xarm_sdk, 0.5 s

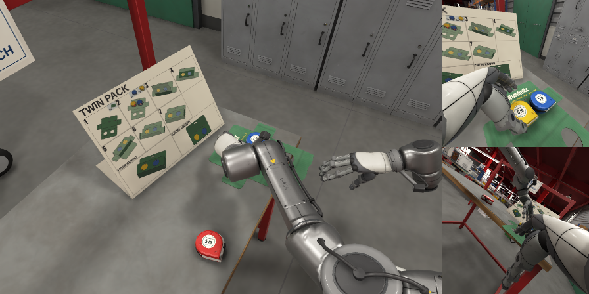R 463 -126 860, 47 17 -86, 81 30 50, 104, tips 9 -11 133, 25 110 136, 7 113 136, -11 113 131. L 765 -78 925, -23 -57 -79, -93 37 0, 82, tips 11 -2 134, 25 -100 136, 6 -101 136, -12 -100 131. Base. Camera 583 493 1618, 26 -60 -75, -92 -40 0
right.set_servo_cartesian([462.6, -125.5, 859.5, 149.9, -0.1, 110.2])
right.set_gripper_position(850)
right.move_thumb(8.7, -10.5, 132.6)
right.move_index(24.9, 109.9, 135.7)
right.move_middle(6.7, 112.5, 135.7)
right.move_ring(-11.3, 113.4, 131.3)
left.set_servo_cartesian([764.6, -78.2, 925.3, -179.9, -37.8, -111.7])
left.set_gripper_position(676)
left.move_thumb(10.6, -1.6, 133.7)
left.move_index(24.7, -99.7, 135.7)
left.move_middle(6.4, -100.9, 135.8)
left.move_ring(-11.7, -99.6, 131.4)
base.move(0.0, 0.0, 0.0)

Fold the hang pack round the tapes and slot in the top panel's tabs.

right.set_servo_cartesian([463.1, -125.3, 860.0, 149.9, 0.4, 109.7])
right.set_gripper_position(846)
right.move_thumb(9.1, -10.0, 133.6)
right.move_index(25.0, 112.3, 134.6)
right.move_middle(6.7, 112.1, 135.7)
right.move_ring(-11.1, 112.8, 131.3)
left.set_servo_cartesian([773.2, -42.6, 942.1, -170.5, -39.9, -102.1])
left.set_gripper_position(677)
left.move_thumb(10.3, -1.8, 133.8)
left.move_index(24.7, -100.6, 135.6)
left.move_middle(6.4, -100.5, 135.8)
left.move_ring(-11.6, -100.5, 131.4)
base.move(-0.2, -0.2, 0.0)
